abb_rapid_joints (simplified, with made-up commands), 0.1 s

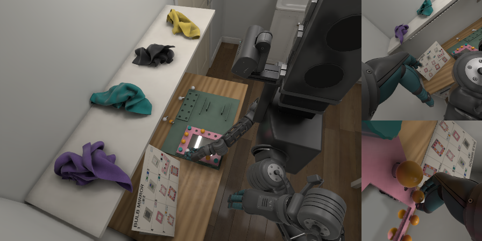R joints 5 10 -63 99 -44 -51 -13, 427 71 60, 82 -32 -48, 32 94 -9, 20, tips 14 28 124, 24 63 125, 6 63 125, -10 43 56. L joints 112 134 -24 138 142 -114 23, 71 374 574, 0 0 -100, -100 0 0, 96, tips 15 12 123, 21 -106 124, 4 -106 125, -13 -107 122. Torso joints 660. Base. Camera 159 537 1250, 28 -47 -84, -93 -36 -11
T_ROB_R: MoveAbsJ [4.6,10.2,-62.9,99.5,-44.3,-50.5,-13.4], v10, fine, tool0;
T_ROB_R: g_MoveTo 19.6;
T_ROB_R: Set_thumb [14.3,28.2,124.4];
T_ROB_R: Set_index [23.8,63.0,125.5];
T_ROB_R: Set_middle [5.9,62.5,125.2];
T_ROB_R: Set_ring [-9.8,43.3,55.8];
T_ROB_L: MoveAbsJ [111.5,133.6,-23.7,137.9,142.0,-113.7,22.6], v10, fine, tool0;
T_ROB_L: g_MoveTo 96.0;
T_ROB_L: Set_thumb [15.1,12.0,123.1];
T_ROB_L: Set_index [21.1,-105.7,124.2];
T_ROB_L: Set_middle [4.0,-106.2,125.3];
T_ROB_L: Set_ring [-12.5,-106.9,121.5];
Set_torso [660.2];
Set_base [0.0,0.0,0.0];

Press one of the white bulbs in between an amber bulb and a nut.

T_ROB_R: MoveAbsJ [4.6,10.2,-62.9,99.8,-44.4,-50.8,-13.5], v40, fine, tool0;
T_ROB_R: g_MoveTo 5.5;
T_ROB_R: Set_thumb [14.3,35.2,122.4];
T_ROB_R: Set_index [23.7,59.1,124.5];
T_ROB_R: Set_middle [5.9,58.6,124.2];
T_ROB_L: MoveAbsJ [111.6,133.7,-23.8,138.0,141.9,-113.7,22.6], v10, fine, tool0;
